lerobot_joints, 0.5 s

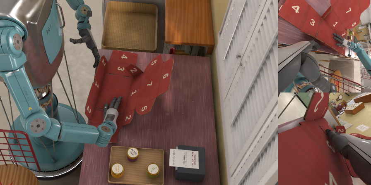R joints 19 27 -37 62 104 -52 -111, 396 -141 725, 18 34 -93, 6 94 35, 29, tips 55 104 74, 26 144 97, 5 153 102. L joints -16 50 -35 109 116 -30 24, 212 102 866, -24 -97 2, -68 18 71, 96, tips 15 36 106, 22 -130 107, 4 -131 108. Torso joints 380. Base. Camera 513 -1057 2224, -1 59 -81, 99 11 6
{"right_j1.pos": 19.4, "right_j2.pos": 26.9, "right_j3.pos": -37.4, "right_j4.pos": 62.1, "right_j5.pos": 103.7, "right_j6.pos": -52.4, "right_j7.pos": -111.2, "right_grip.pos": 31, "right_thumb_x.pos": 55.3, "right_thumb_y.pos": 103.8, "right_thumb_z.pos": 74.2, "right_index_x.pos": 26.2, "right_index_y.pos": 143.6, "right_index_z.pos": 96.6, "right_middle_x.pos": 4.5, "right_middle_y.pos": 152.8, "right_middle_z.pos": 101.9, "left_j1.pos": -16.1, "left_j2.pos": 50.3, "left_j3.pos": -35.4, "left_j4.pos": 108.8, "left_j5.pos": 116.0, "left_j6.pos": -30.0, "left_j7.pos": 24.4, "left_grip.pos": 100, "left_thumb_x.pos": 15.3, "left_thumb_y.pos": 36.3, "left_thumb_z.pos": 105.8, "left_index_x.pos": 21.5, "left_index_y.pos": -129.7, "left_index_z.pos": 106.6, "left_middle_x.pos": 4.2, "left_middle_y.pos": -130.7, "left_middle_z.pos": 107.9, "t1.pos": 379.8, "forward.pos": 0.0, "left.pos": 0.0, "turn_left.pos": 0.0}

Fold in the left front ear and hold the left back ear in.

{"right_j1.pos": 19.2, "right_j2.pos": 26.9, "right_j3.pos": -39.1, "right_j4.pos": 62.4, "right_j5.pos": 100.1, "right_j6.pos": -49.1, "right_j7.pos": -110.1, "right_grip.pos": 30, "right_thumb_x.pos": 56.5, "right_thumb_y.pos": 98.5, "right_thumb_z.pos": 81.2, "right_index_x.pos": 30.1, "right_index_y.pos": 135.5, "right_index_z.pos": 104.8, "right_middle_x.pos": 4.6, "right_middle_y.pos": 149.6, "right_middle_z.pos": 104.9, "left_j1.pos": -8.4, "left_j2.pos": 50.3, "left_j3.pos": -33.5, "left_j4.pos": 102.0, "left_j5.pos": 109.2, "left_j6.pos": -39.6, "left_j7.pos": 9.1, "left_grip.pos": 100, "left_thumb_x.pos": 15.2, "left_thumb_y.pos": 36.2, "left_thumb_z.pos": 105.8, "left_index_x.pos": 21.6, "left_index_y.pos": -130.4, "left_index_z.pos": 106.4, "left_middle_x.pos": 4.1, "left_middle_y.pos": -130.3, "left_middle_z.pos": 107.4, "t1.pos": 379.2, "forward.pos": 0.0, "left.pos": 0.0, "turn_left.pos": 0.0}
